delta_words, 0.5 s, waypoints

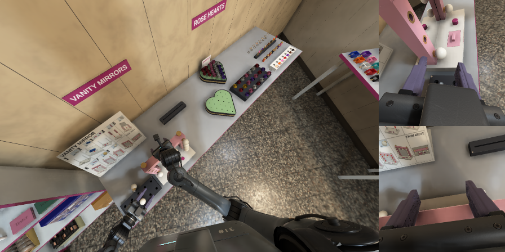R -173 709 167, -43 78 44, 71 0 70, 80. L -242 832 -91, 43 44 79, 66 44 -61, 51. Base. Head -10 68. Camera 989, 0 93 37, 100 0 0

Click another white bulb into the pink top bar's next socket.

R right 3 down 5 near 3 tipaway 0 L left 61 down 62 near 58 tipnear 25 tipright 12 B500500500 E501500
